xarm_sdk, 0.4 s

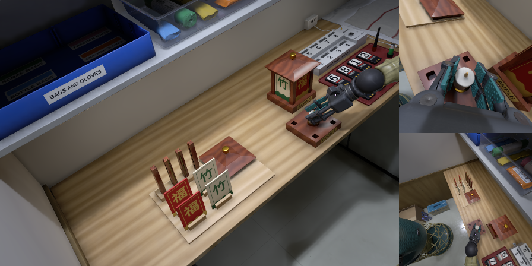R 683 -166 981, 55 53 -64, 69 -72 1, 36. Camera 133 641 1901, 62 -34 -71, -61 -77 -17
arm.set_servo_cartesian([682.7, -166.3, 981.1, 179.4, -49.9, 44.3])
arm.set_gripper_position(275)

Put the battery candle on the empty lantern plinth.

arm.set_servo_cartesian([683.3, -165.6, 980.8, 179.5, -49.8, 44.2])
arm.set_gripper_position(430)
